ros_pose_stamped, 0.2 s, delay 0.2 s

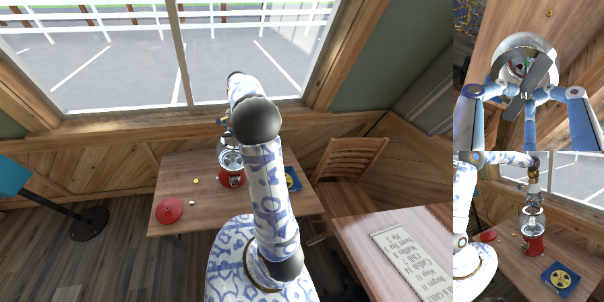R 564 38 384, 0 1 -100, 100 2 0, 19, tips 0 -24 133, 10 9 131, -11 9 130. Base. Head -7 49. Camera 18 142 883, 66 -8 -75, -12 -99 0
pose: {position: {x: 0.5638, y: 0.0375, z: 0.3842}, orientation: {x: -0.702, y: -0.712, z: -0.003, w: 0.002}}
gripper: {position: 0.0193}
thumb: {thumb_x: 0.0000, thumb_y: -0.0243, thumb_z: 0.1326}
index: {index_x: 0.0104, index_y: 0.0093, index_z: 0.1307}
middle: {middle_x: -0.0111, middle_y: 0.0095, middle_z: 0.1304}
base: {forward: 0.0000, left: 0.0000, turn_left: 0.000}
head: {pan: -0.121, tilt: 0.849}

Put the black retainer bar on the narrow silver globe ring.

pose: {position: {x: 0.5638, y: 0.0370, z: 0.3747}, orientation: {x: -0.702, y: -0.713, z: -0.003, w: 0.002}}
gripper: {position: 0.0046}
thumb: {thumb_x: 0.0000, thumb_y: -0.0178, thumb_z: 0.1293}
index: {index_x: 0.0084, index_y: 0.0044, index_z: 0.1278}
middle: {middle_x: -0.0091, middle_y: 0.0046, middle_z: 0.1280}
base: {forward: 0.0000, left: -0.0001, turn_left: 0.000}
